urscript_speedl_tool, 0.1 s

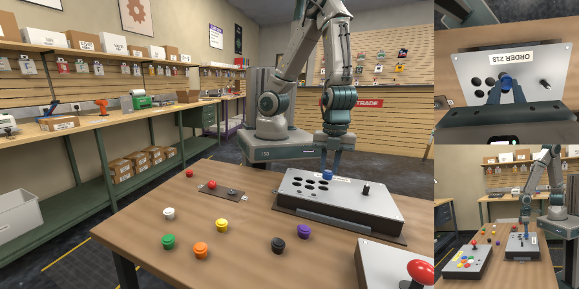R 356 278 575, 1 100 -1, 88 -1 -48, 23. Base. Camera 391, -1 31 95, 100 2 0

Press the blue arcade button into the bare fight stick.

speedl(in_tool([-0.002, -0.020, 0.027, 0.00, 0.00, 0.00]), a=5)
rq_move(255)
set_base([0.000, 0.000, 0.00])
